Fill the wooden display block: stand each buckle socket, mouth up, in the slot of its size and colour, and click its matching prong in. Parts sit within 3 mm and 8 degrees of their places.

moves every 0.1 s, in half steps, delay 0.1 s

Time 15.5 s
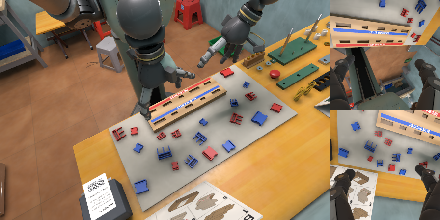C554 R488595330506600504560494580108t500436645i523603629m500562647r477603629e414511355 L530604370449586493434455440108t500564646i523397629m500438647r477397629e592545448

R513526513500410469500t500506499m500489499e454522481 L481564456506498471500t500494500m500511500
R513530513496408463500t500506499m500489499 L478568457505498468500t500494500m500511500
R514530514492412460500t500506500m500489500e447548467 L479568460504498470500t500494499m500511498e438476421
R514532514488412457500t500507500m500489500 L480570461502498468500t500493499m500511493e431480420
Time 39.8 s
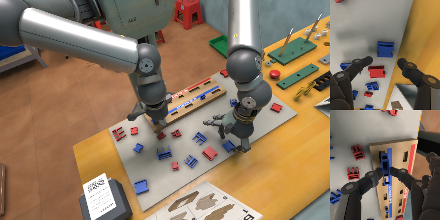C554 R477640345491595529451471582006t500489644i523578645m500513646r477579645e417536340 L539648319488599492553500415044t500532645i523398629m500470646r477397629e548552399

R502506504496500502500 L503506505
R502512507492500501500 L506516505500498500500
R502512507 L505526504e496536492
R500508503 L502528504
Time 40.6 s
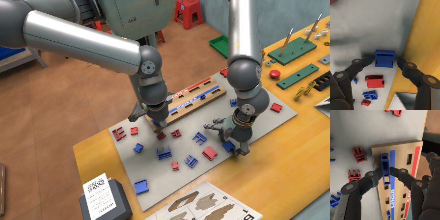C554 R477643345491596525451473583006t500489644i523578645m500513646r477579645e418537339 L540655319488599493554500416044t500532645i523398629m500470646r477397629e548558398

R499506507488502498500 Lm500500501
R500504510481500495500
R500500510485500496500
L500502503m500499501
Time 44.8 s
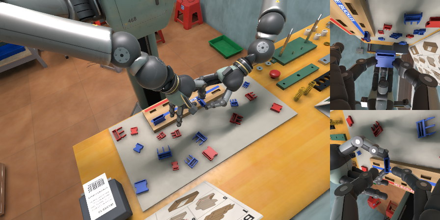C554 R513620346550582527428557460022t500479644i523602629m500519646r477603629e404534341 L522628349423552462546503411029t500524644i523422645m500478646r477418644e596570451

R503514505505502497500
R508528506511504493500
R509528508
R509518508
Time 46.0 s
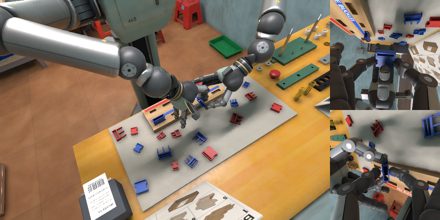C554 R516626348553579530429561464013t500484644i523602629m500514646r477603629e407540338 L522628349423552462546503411029t500524644i523422645m500478646r477418644e596570451

Rm500501500
Rt500504501m500501500 Lt500490497m500516495
Lt500496499m500506499
R497496503t500499500m500499499 L499496502t500501500m500499500
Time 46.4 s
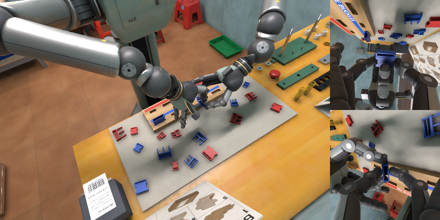C554 R516626348553579530429561464010t500487645i523602629m500515647r477603629e406540338 L522628349423552462546503411029t500524644i523422645m500477646r477418644e596570451

R496498502t500510495i500498502m500481492r500497503 L505492504
R493500499t500521488i500495504m500464480r500494505 L512486510t500501500
R487502500502502501500t500530481i500494505m500457470r500494505 L525482520t500501500m500500499
R480502502505504504500i500494505m500459471r500494505 L534480531t500504500i500493497m500497500r500494497
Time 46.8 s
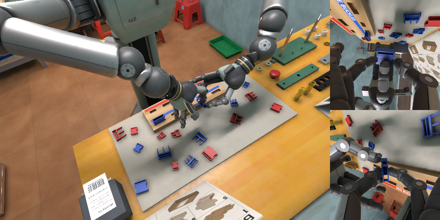C554 R515626348553579530429561465005t500488644i523599632m500511645r477599632e406540338 L524626351423552462546503411032t500525644i523422645m500476646r477418644e597569452

R480502509513520516500i500494505r500494505 L539480547503500500500t500508500i500486492m500493500r500489493
R479502519523538532500i500494505m500459471r500494505e517488504 L539486563508496496500t500503500i500483490m500498500r500486490e510480557
R482504529529548544500i500493505r500493505e535482505 L535494577522490489500t500504500i500484489m500496500r500490492
R485506534526554550500e552484506 L532502588535482482500t500506500i500488491m500494500
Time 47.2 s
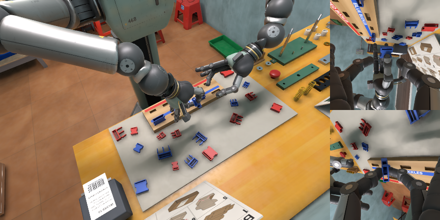C554 R511627350545584531415551487004t500489643i523593637m500511645r477593637e405539339 L533623362425555462549506413041t500530644i523408638m500472646r477409639e599566463

R489512535524558556500e565486506 L527510594547474474500t500509500i500492494m500491500
R491516536521562556500i500498501r500497502e576490508 L521516597554466469500t500509500m500491500
R493522533517564558500i500498501r500497502 L516524598556458466500i500498498
R495526532512566559500i500497502 L511530597556452460500
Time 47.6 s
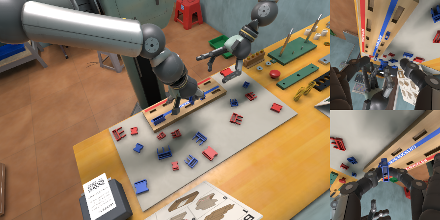C554 R508630357523593530407511535004t500489643i523588640m500511645r477588640e418536340 L539626382445579472569523431056t500538645i523398630m500464646r477407637e600559474

R496528527507564555500i500496502 L508536592550450458500i500498498
R495530522502562548500 L506540585544450456500i500497498
R496530515498554540500 L502544574537452458500e487462427
R497530510498544532500i500498501 L499544561529458462500e477454414
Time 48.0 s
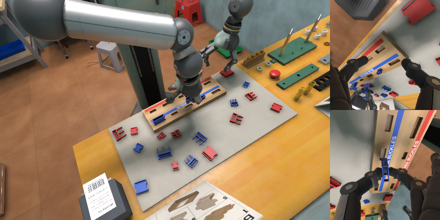C554 R508637362500596529436478573004t500489643i523584643m500511645r477586642e435538343 L541635402479597489594517470061t500540644i523399631m500462646r477407637e599553470

R498526506499524517500i500497501 L499546546520468470500e478466423
R497520503499508504500 L499542527511480480500e481484438
L497526513505490491500e488494464
R499502502i500497501 Le494498485
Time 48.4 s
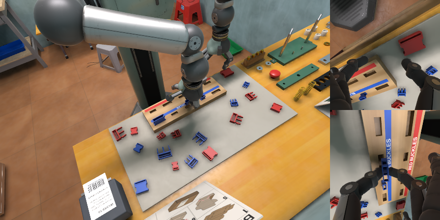C554 R507642363494596528451472583004t500489643i523581644m500511645r477586642e442542344 L542644410499600499600500492061t500540644i523398629m500462646r477407637e595547455

L497498503
hold
R497500500 L497502500
R496504499 L497512500501500498500
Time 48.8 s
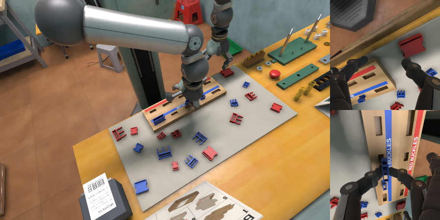C554 R508642364494596528451472583004t500489643i523579645m500511645r477586642e442542344 L542645410500600499600500492061t500540644i523398629m500462646r477407637e594546453

R494510498500498497500 L497524500
R496512499 L498530499500498500500
R497510500498500499500 L498528499500498500500
R497506497 L499522502
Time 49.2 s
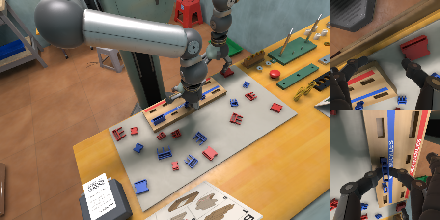C554 R507645363495596528450473582004t500489643i523578645m500511645r477586642e441543343 L542651410500600500600500493061t500540644i523398629m500462646r477407637e594549451

R495502493 L497512503500500500500
R495502496 L505504507
R496506502498500499500 L515504510t500500501
R498506506488502498500 L521504512
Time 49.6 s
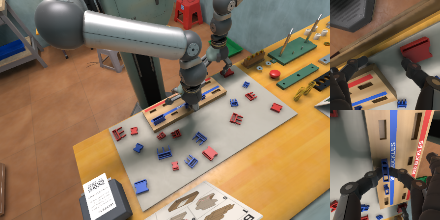C554 R507646362495596528450474582004t500489643i523578645m500511645r477586642e441544343 L543653411501600500600499493060t500539644i523398629m500462646r477407637e595551450

R498504509480502499500 L523504513
R499502507483500499500 L521504515t500504501
R497500503493500499500 L520504514
R497498500 L512496510t500506501
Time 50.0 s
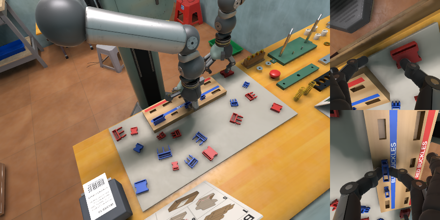C554 R507647363496598517450483585004t500489643i523578645m500511645r477586642e442543344 L547652413501600500600499493058t500537644i523398629m500462646r477407637e596552456

L505486504
L499476502t500503501
L496470502t500499500
L497472500e496480505
